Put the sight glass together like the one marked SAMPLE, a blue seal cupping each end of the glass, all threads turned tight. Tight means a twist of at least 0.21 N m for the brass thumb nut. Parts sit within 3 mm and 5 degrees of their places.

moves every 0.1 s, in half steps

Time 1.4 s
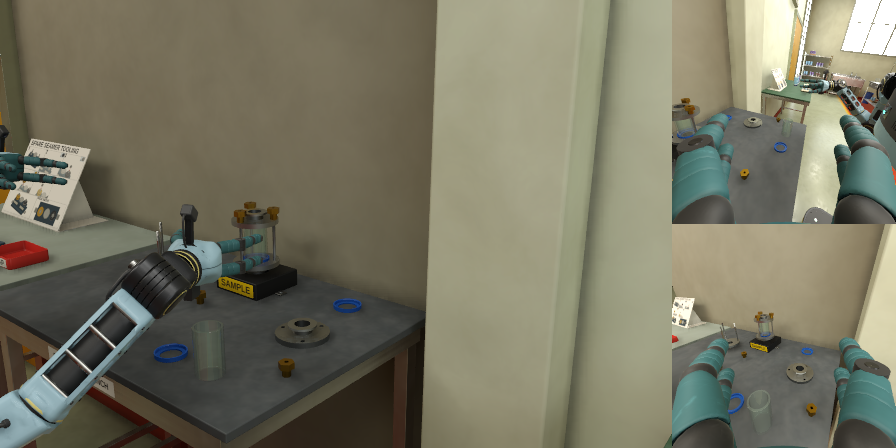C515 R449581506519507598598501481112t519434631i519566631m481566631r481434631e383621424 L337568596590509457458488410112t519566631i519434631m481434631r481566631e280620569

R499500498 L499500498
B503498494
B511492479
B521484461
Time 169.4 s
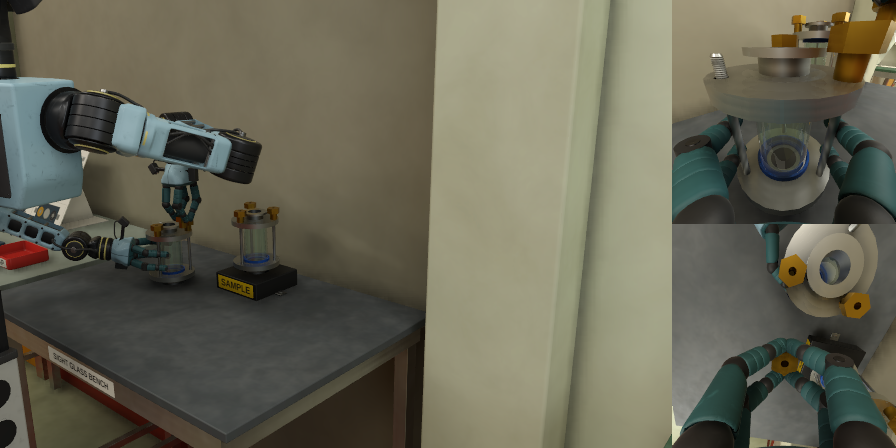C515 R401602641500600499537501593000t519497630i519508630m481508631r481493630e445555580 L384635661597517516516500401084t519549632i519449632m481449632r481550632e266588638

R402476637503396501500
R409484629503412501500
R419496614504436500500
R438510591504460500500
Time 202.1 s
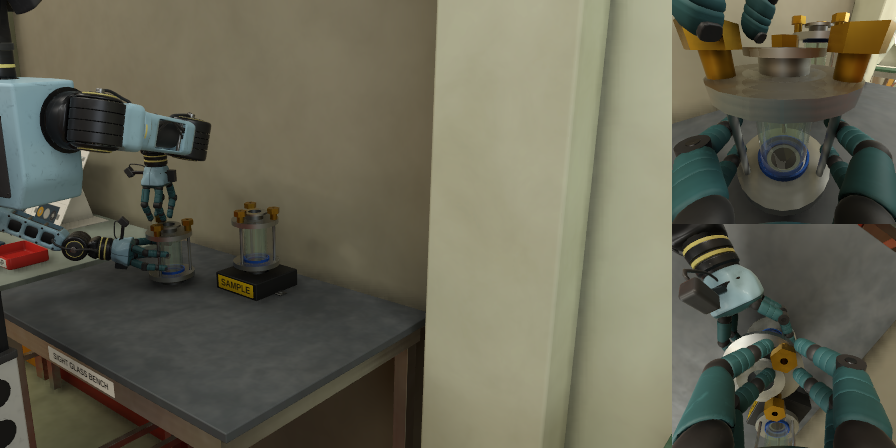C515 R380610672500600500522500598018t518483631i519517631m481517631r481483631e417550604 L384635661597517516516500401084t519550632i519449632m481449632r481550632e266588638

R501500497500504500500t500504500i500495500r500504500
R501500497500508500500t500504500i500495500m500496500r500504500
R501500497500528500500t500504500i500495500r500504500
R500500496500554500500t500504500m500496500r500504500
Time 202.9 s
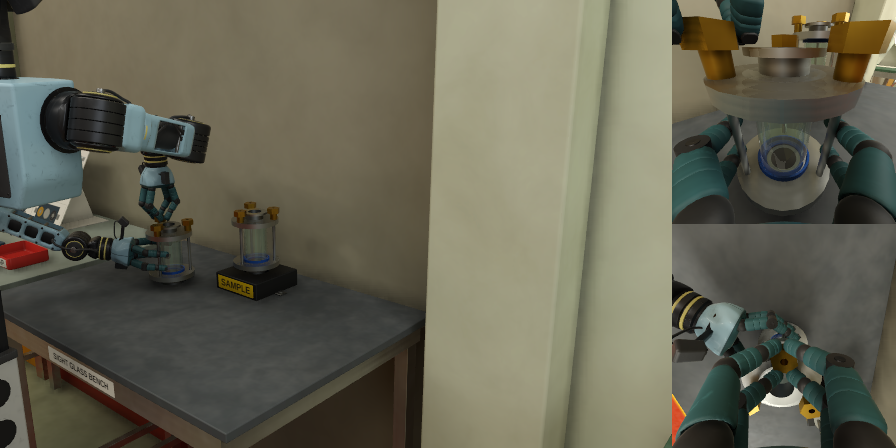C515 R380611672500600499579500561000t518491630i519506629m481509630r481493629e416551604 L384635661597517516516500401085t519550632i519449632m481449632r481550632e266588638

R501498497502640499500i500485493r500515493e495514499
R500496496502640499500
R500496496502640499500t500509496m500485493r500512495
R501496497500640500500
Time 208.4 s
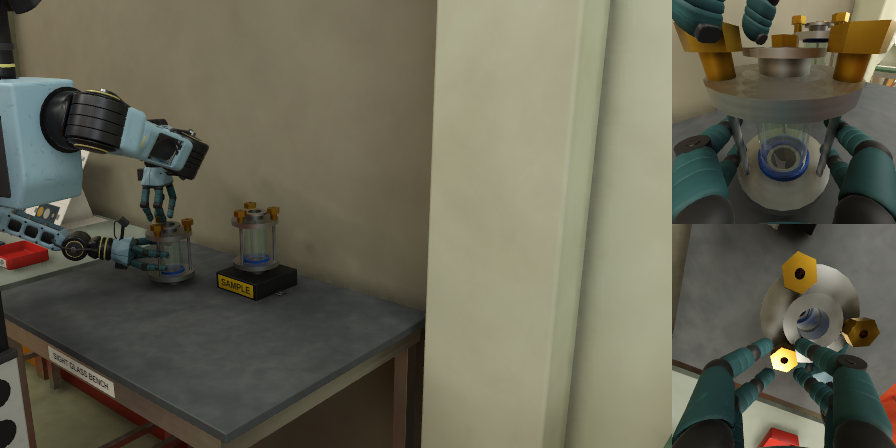C515 R380610672500600500479500402022t519481631i519519631m481518631r481481631e414558603 L384635662597517516516500401084t519549631i519449632m481449632r481550632e266587638

hold
R501500495500502500500t500505500i500495500r500504500
R502500496500508500500t500505500i500495500m500495500r500504500
R502500496500528500500t500505500i500495500m500496500r500504500
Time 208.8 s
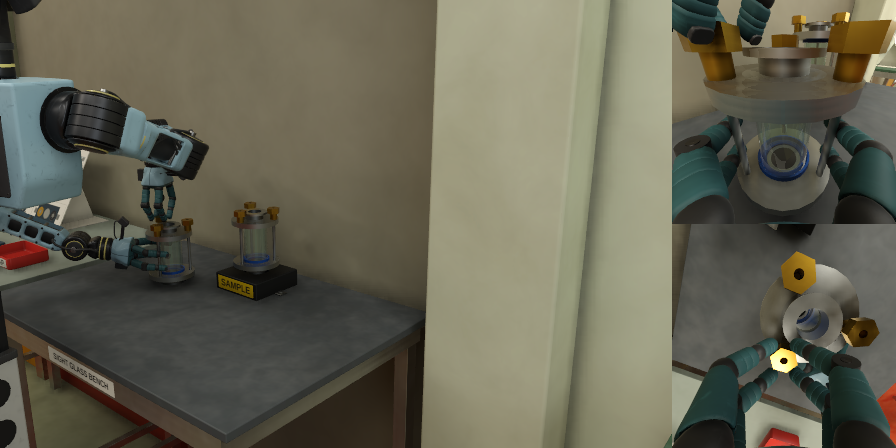C515 R380610672500600500478500403011t519487631i519513631m481513631r481486631e414558603 L384635662597517516516500401084t519549631i519449632m481449632r481550632e266587638

R502498496500552500500r500504500
R500498496500570500500t500501499i500498499m500498499r500501499
R500498496500580500500t500504498i500494497m500492497r500506498
R501498497500584500500t500508496i500489495m500487494r500511495
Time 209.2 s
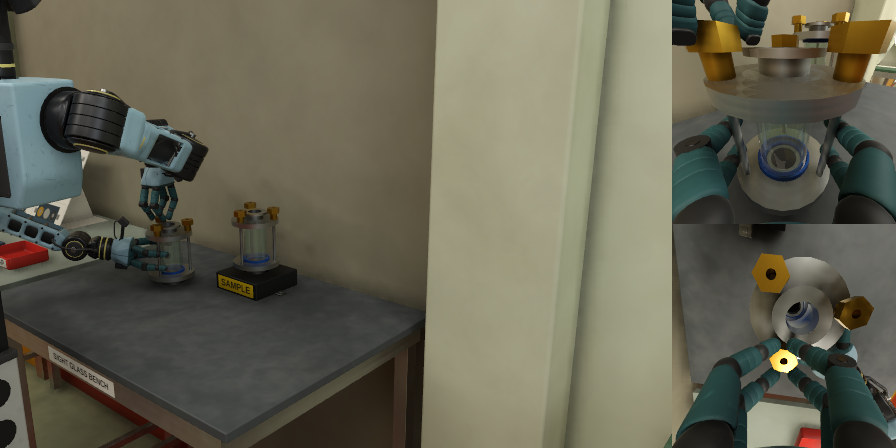C515 R380610672500600500448500415004t519489631i519510630m481511631r481488630e413559603 L384635662597517516516500401084t519549631i519449632m481449632r481550632e266587638

R501498497501586502500
R501498497500586500500t499508497m500488495r500510496
R502498496502586499500m500488495r500507497
R502498496500586500500r500506498
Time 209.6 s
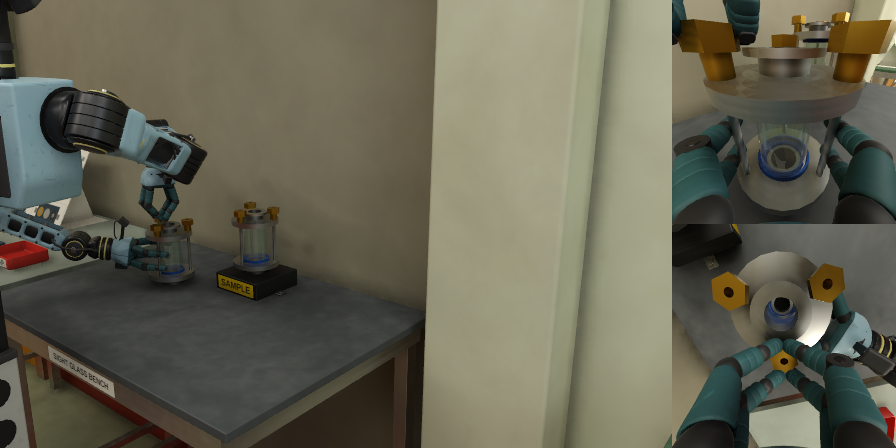C515 R380610672500600500414500448000t519492630i519506629m481509630r481493629e412560602 L384635662597517516516500401084t519549631i519449632m481449632r481550632e266587638

R500498496500586500500m500487494r500505498
R501498497500586500500
R501498497500586500500t500507497i500494498m500488495r500504499e487514498
R501498497500586500500
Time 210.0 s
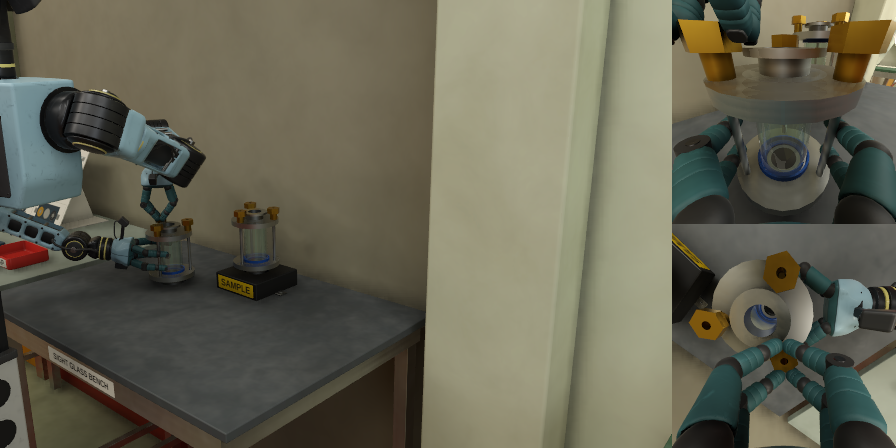C515 R380610672500600500400500493000t519492630i519506629m481510630r481493629e411562602 L384635662597517516516500401084t519549631i519449632m481449632r481550632e266587638

R501498497500586500500m500487494r500504498
R501498497500586500500t499508496i500493497m500486493r500505497
R502498496502584499500
R502498496502570499500t499507497i500494498m500487494r500504499
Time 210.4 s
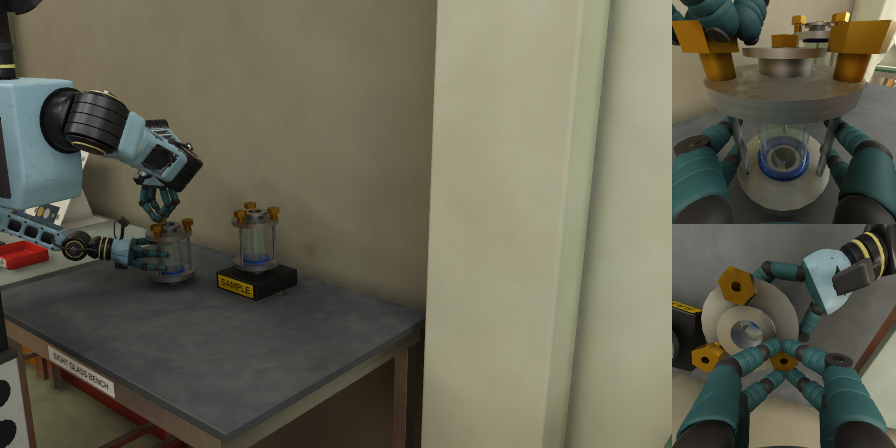C515 R380610672500600500408500539000t519491630i519505629m481510631r481494628e410564601 L384635662597517516516500401084t519549631i519449632m481449632r481550632e266588638

R502498496502552499500t500509496i500494497m500486493r500504498
R502498496500538500500t500510496i500493497m500483492r500505498
R502498496500532500500
R502498496500530500500i500494497m500484492
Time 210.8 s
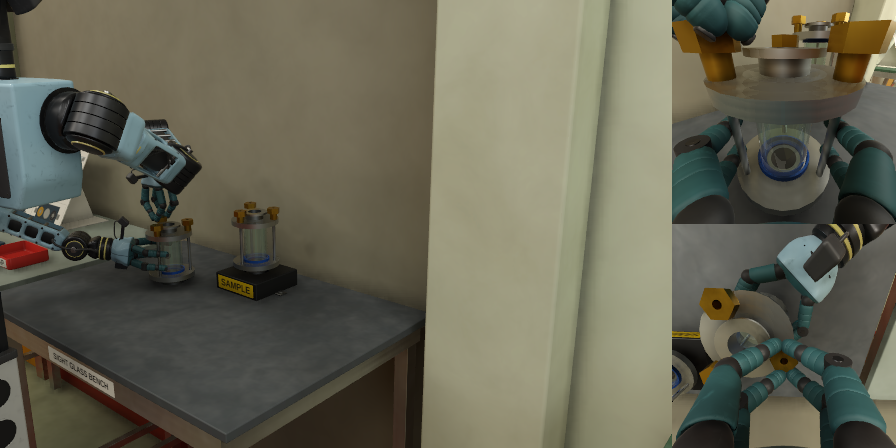C515 R380610672500600500421500561000t519491630i519505629m481510631r481495628e409565601 L384635662597517516516500401084t519549631i519449632m481449632r481550632e266588638

R501498497500498500500t499509496i500495498m500485493r500503499 L501498497500500500500
Ri500492495r500507496
hold
hold
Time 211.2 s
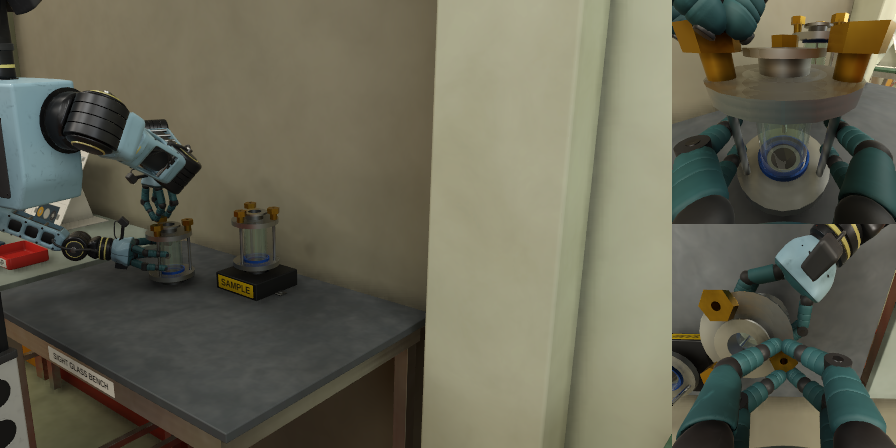C515 R380610672500600500421500561000t519491630i519504629m481510631r481495628e409565601 L384635662597517516516500401084t519549631i519449632m481449632r481550632e266587638

hold
R501498495t499507497i500493497m500488495r500505498
Rt500503499i500497499m500495498r500502500
R501496495t500499500i500501500m500501500r500499500
Rt500497500i500503500m500503500r500496501
R501496495500498500500t500495500i500505500m500504500r500494501
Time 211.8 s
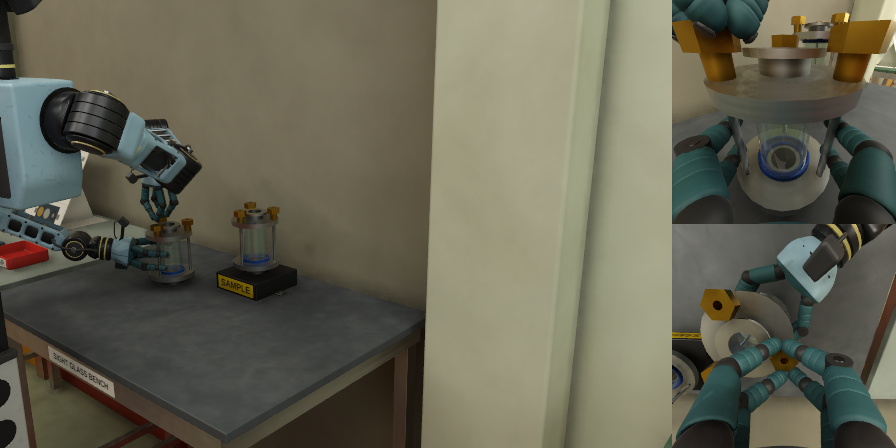C515 R380610672500600500420500561000t520490630i519505628m481512631r481496627e409565601 L384635662597517516516500401084t519549631i519449632m481449632r481550632e266587638

R500498496500492500500t499485500i500518501m500514499r500480502
R501498497500472500500t499484500i500525502m500517499r500474503
R501500497500446500500t499488501i500521502m500512500r500472503
R501498497501414502500i500509501m500505500r500487501
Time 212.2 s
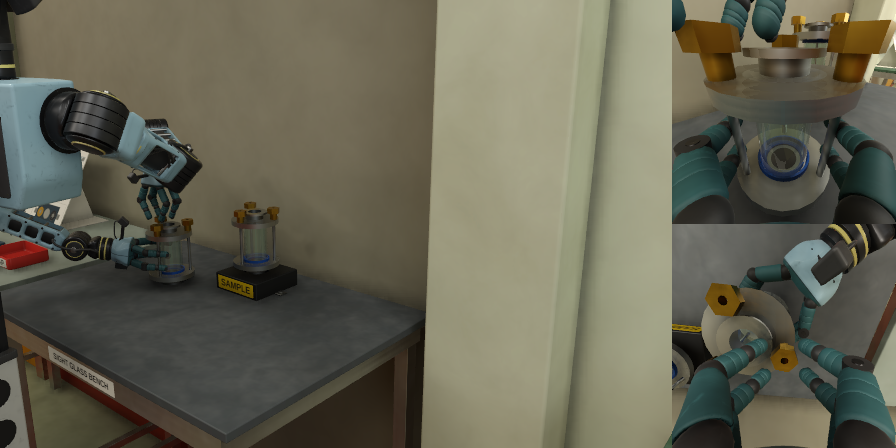C515 R380610672500600500414500550035t519474631i519526630m481527631r481473630e410564601 L384635662597517516516500401084t519549631i519449632m481449632r481550632e266587638

R501498497501390502500r500499501
R501498495501374502500
R502498496500366500500
R502498496500364500500r500502500
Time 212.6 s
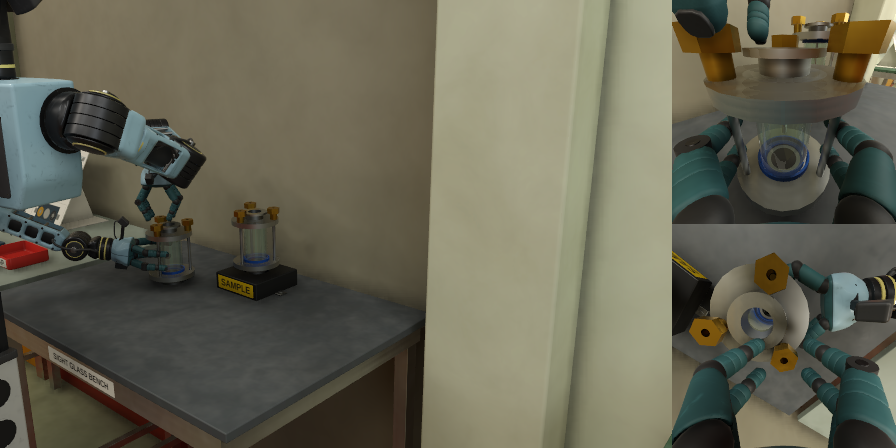C515 R380610672500600500401500488039t518473631i519528631m481527631r481472631e412562602 L384635662597517516516500401084t519549631i519449632m481449632r481550632e266587638

R501498497500368500500
R497498499505394504500
R492500502509426507500
R488500507513460511500
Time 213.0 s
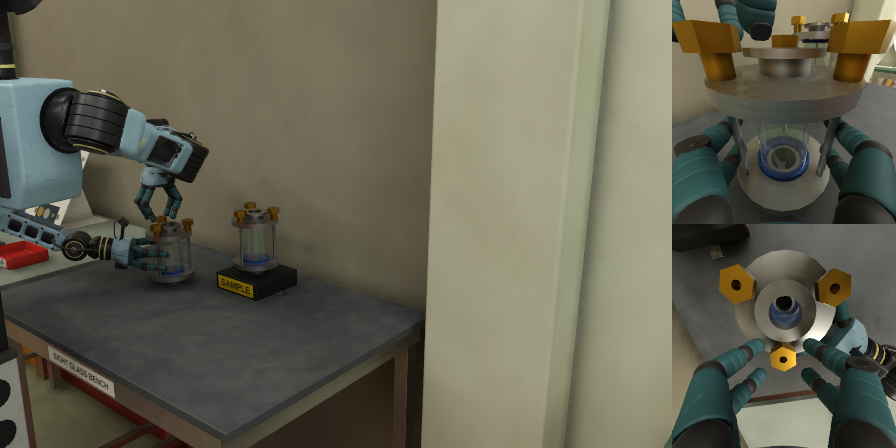C515 R380610672498600501427499432039t518473631i519527631m481527631r481472631e414559602 L384635662597517516516500401084t519549631i519449632m481449632r481550632e266587638

R487502510514482512500
R487502510513494513500e504518491
R490504506512498512500
hold
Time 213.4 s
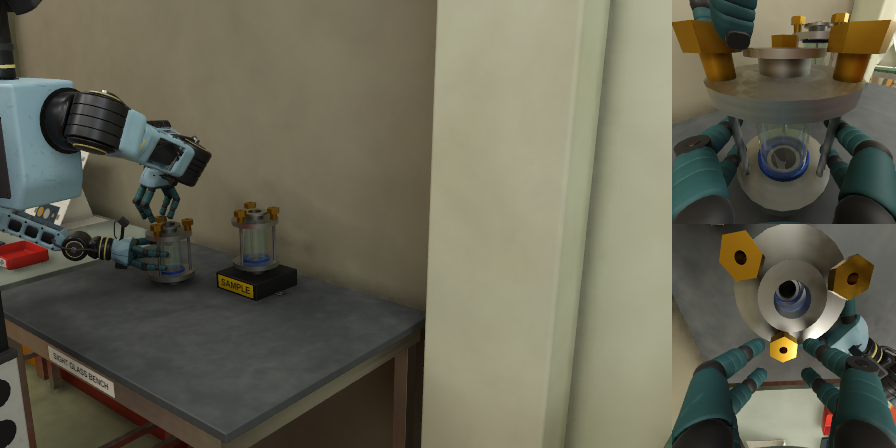C515 R377611674491599507433500426039t518473631i519527631m481527631r481472631e415562601 L384635662597517516516500401084t519549631i519449632m481449632r481550632e266588638

R497500499
hold
hold
hold
R501500497500502500500t500512499i500489500m500489500r500512500
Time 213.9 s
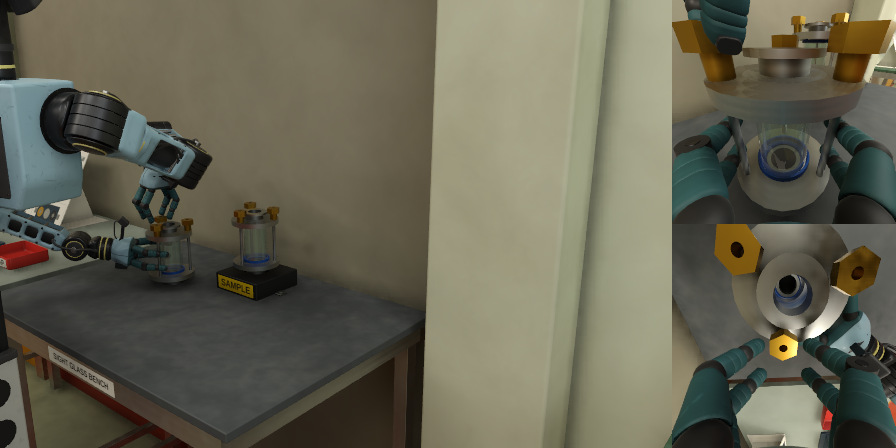C515 R377611675490599509433500426039t518473631i519527631m481527631r481472631e416563600 L384635662597517516516500401084t519549631i519449632m481449632r481550632e266588638

R501500497500504500500
Rt500506499i500489500m500489500
R499498498501504502500t500499500i500501500m500495500r500505500
Rt500505498i500494498m500495498r500505498
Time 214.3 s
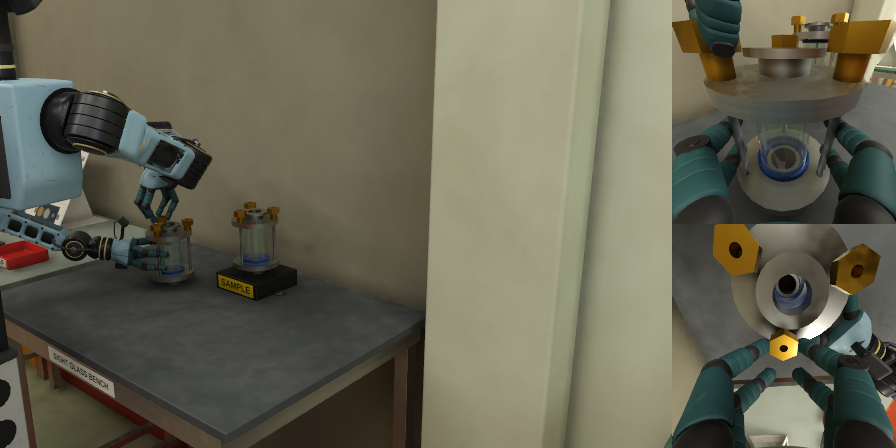C515 R377611675490599509431500427025t518479631i519520631m481516631r481484631e415563600 L384635662597517516516500401084t519549631i519449632m481449632r481550632e266588638

Rt500514495i500483493m500486493r500515493
R501500497500502500500t500521492i500472488m500476488r500524487
Rt500521491i500470486m500477488r500523487
R501498497500504500500m500484491r500516491
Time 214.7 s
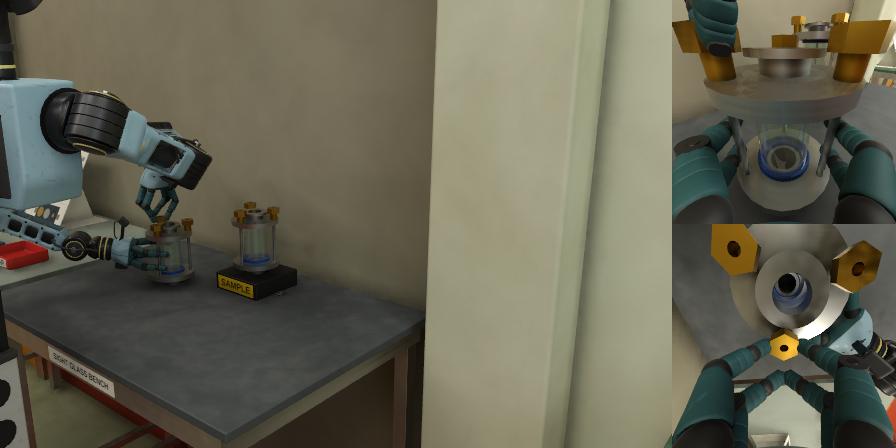C515 R377611675489599510430500428022t519481630i519519631m481505626r481495626e415563600 L384635662597517516516500401084t519549631i519449632m481449632r481550632e266588638

R501498497500508500500
R502498499500518500500
R502498499500528500500
R504498500500534500500
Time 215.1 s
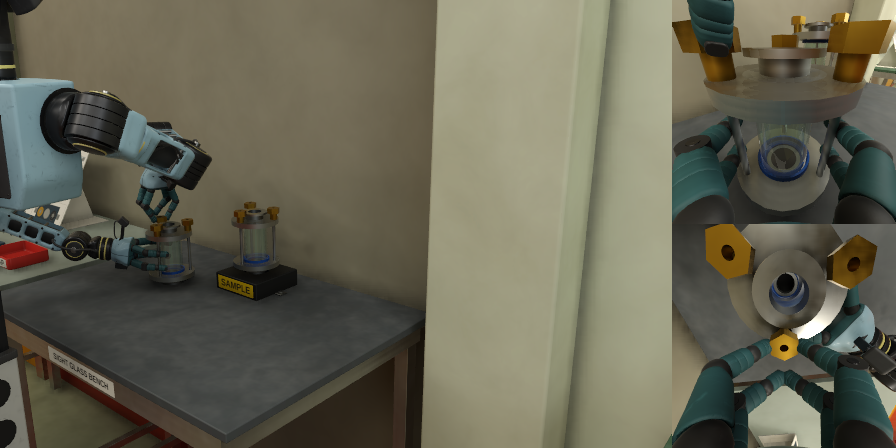C515 R377611675490599510425499434022t518482630i519519631m481505626r481495626e415563600 L384635662597517516516500401084t519549631i519449632m481449632r481550632e266588638

R504498500500538500500
R504498500500538500500
R504498500500538500500
R503498498502532499500
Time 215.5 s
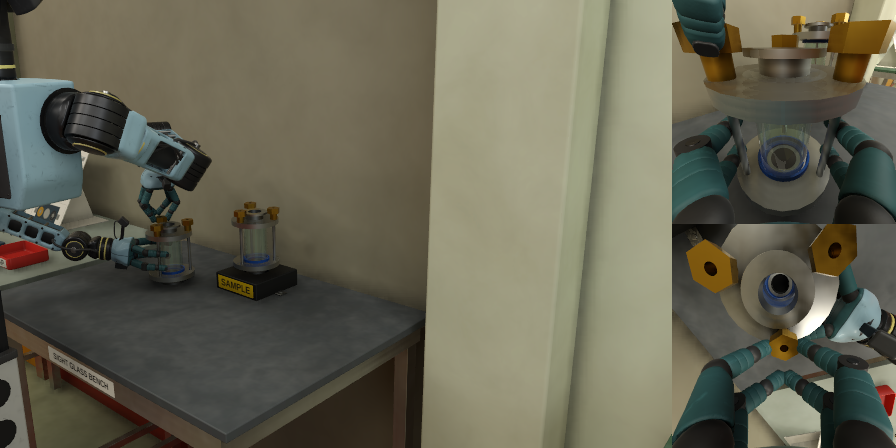C515 R378611676492599512414499450022t518482630i519519631m481505626r481495626e415563600 L384635662597517516516500401084t519549631i519449632m481449632r481550632e266588638

R503498498502526499500
R502498499500520500500
R502498499500516500500
R501498497500514500500
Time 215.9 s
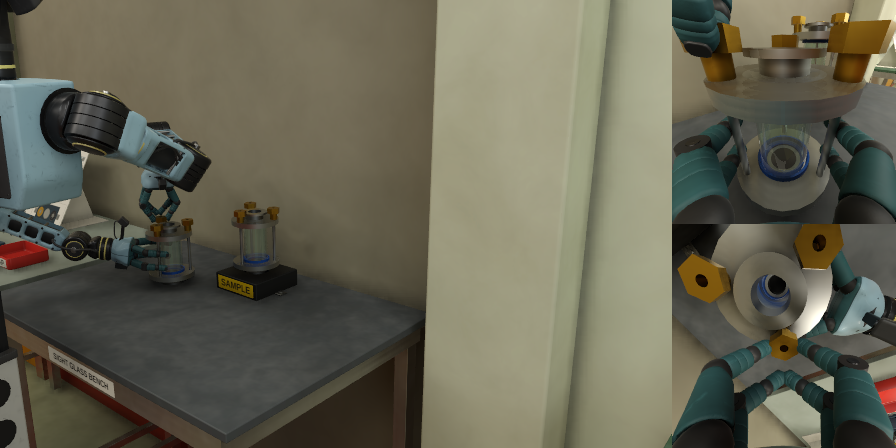C515 R379611676494599513408499460022t518482630i519519631m481505626r481495626e415564600 L384635662597517516516500401084t519549631i519449632m481449632r481550632e266588638

R501498497500514500500
R501498497500514500500
R501498497500516500500
R501498497500516500500t501520492
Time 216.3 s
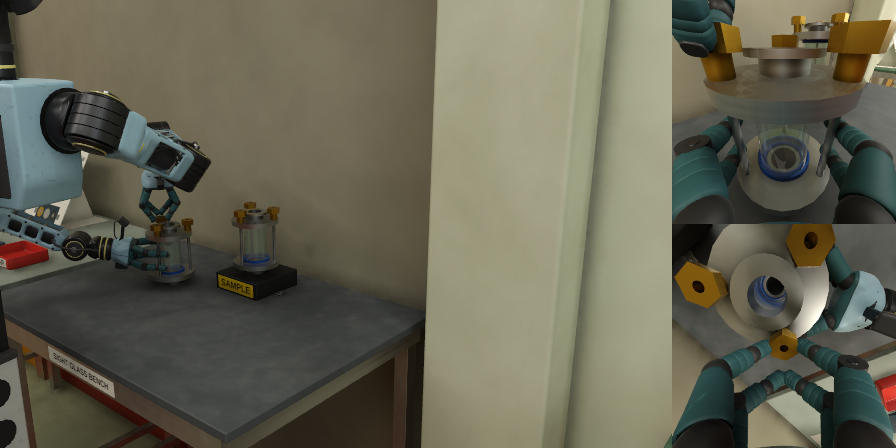C515 R379611676495599513406499467022t517482630i519519631m481505626r481495626e415564600 L384635662597517516516500401084t519549631i519449632m481449632r481550632e266588638

R501498497500516500500i499470485
R501498497502514499500
R501498497502514499500
R502498496500516500500i499471486
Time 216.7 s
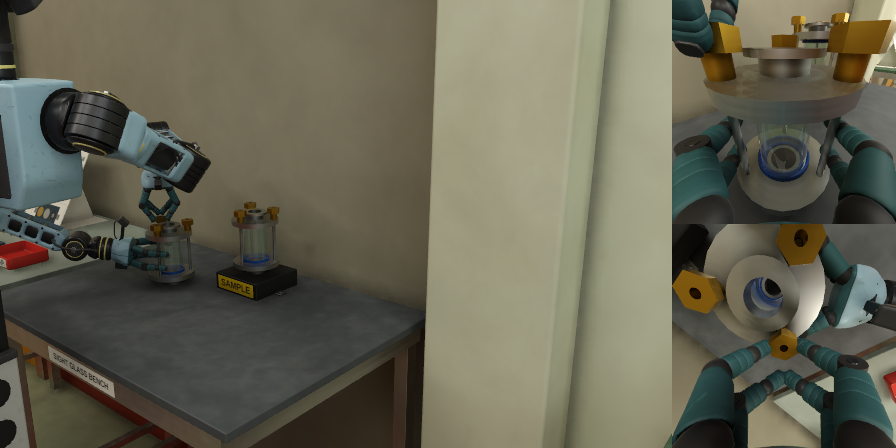C515 R379611676496599514404500473022t517481630i519519630m481505626r481495626e415564600 L384635662597517516516500401084t519549631i519449632m481449632r481550632e266588638

R503498498500516500500i499470486
R503498498500516500500i499470486
R502498496500516500500i498470486
R502498496500514500500i498470485
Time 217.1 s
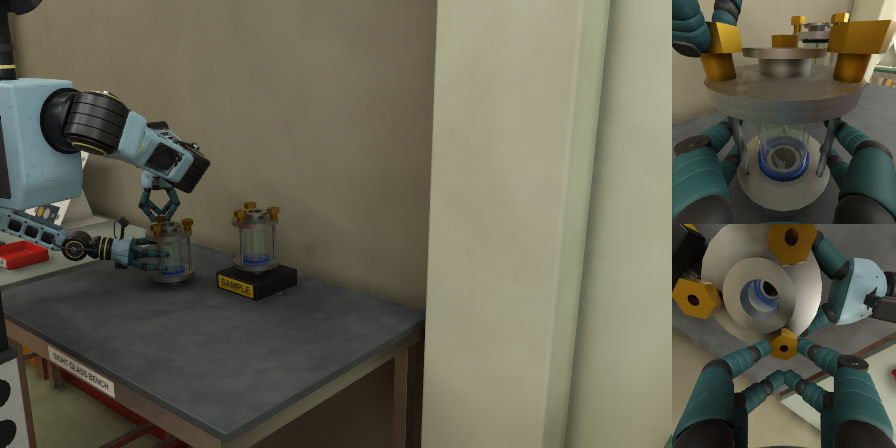C515 R379611676497599514402500481022t517481630i519519631m481505626r481495626e414564600 L384635662597517516516500401084t519549631i519449632m481449632r481550632e266588638

R502498496500516500500i498470485
R503498498500522500500i498470486
R503498498500530500500i498470486
R503498498500526500500i498470485
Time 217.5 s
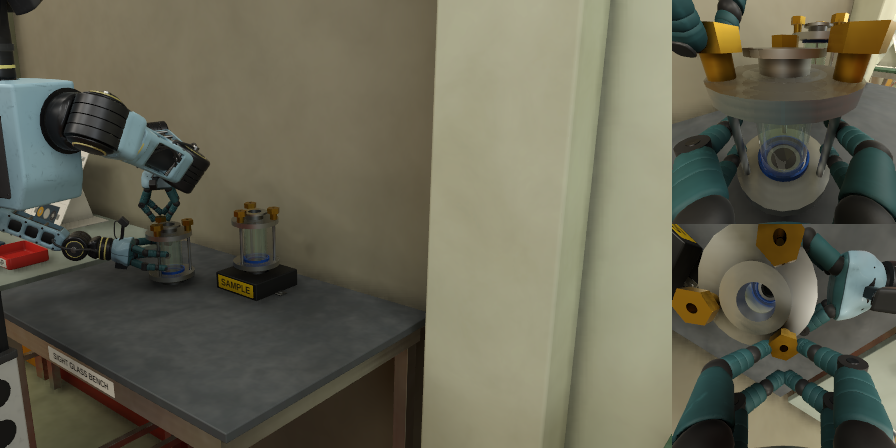C515 R380611676498599514400500490022t517481630i519519631m481505626r481495626e414565600 L384635662597517516516500401084t519549631i519449632m481449632r481550632e266587638

Ri498470485
Ri498470485
R500498496500498500500i498470485 L501498497500500500500
Ri497470485
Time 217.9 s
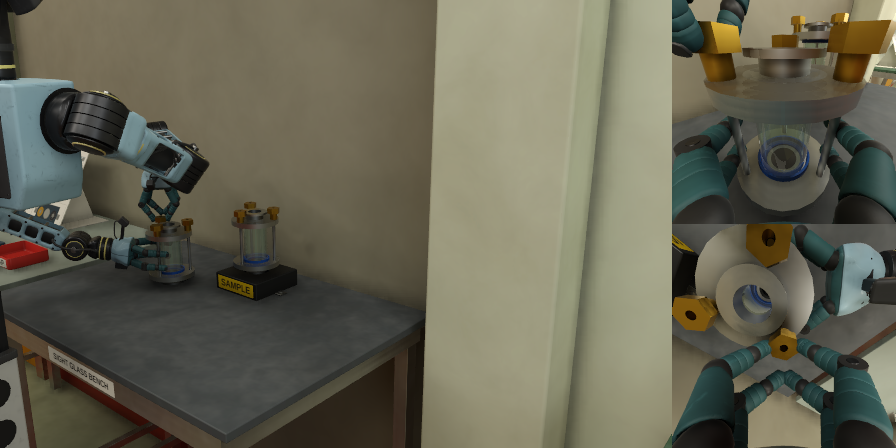C515 R380611676499599514400500496022t517481630i519519630m481505626r481495626e414565600 L384635662597517515516500401084t519549631i519449632m481449632r481550632e266587638

Ri497470485
Ri497470485
Ri497470485
R501498497500504500500t502520492i497470485
R502498496500508500500i497470485
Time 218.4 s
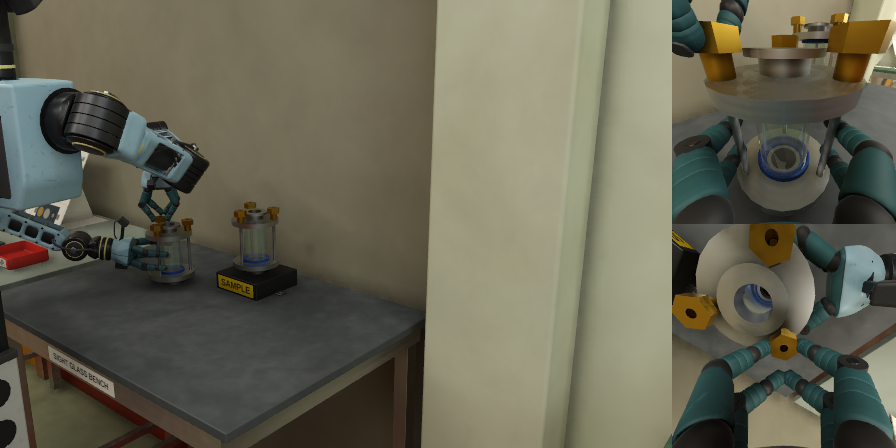C515 R380611676499599513400500495022t517481630i519519630m481505626r481495626e414565600 L384635662597517515515500401084t519549631i519449632m481449632r481550632e266587638

R502496496500512500500i497470485
R502496496500516500500i497470485
R502496496500516500500i497470485
Ri496470485
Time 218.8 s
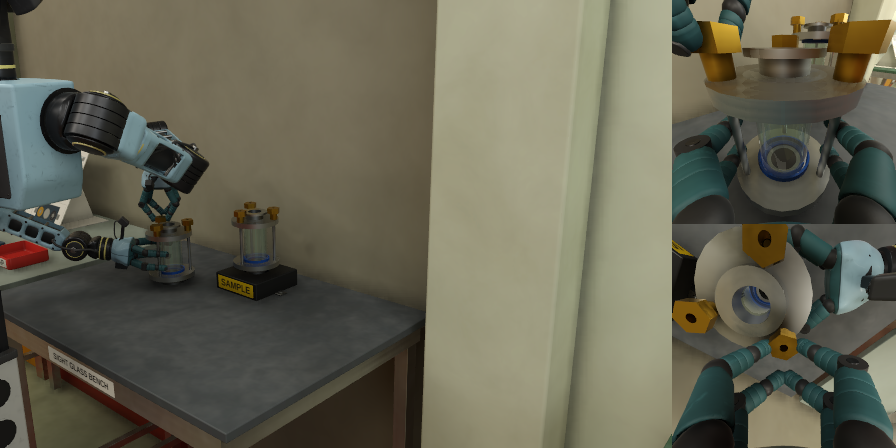C515 R380611676500599513400500501022t518481631i519519631m481505626r481495626e414565600 L384635662597517515515500401084t519549631i519449632m481449632r481550632e266587639

Ri496470485
Ri496470485
Ri496470485
Ri496470485
Ri496470485
Ri496470485
Ri496470485
R501496495i496470485
Ri496470485
Ri496470485
Ri495470485
Ri495470485
Ri495470485
Rt501517494i497475489m500488494r500513494
Rt501506498i498490497m500495498r500505498
R501494495t500499500i500501500m500501500r500499500
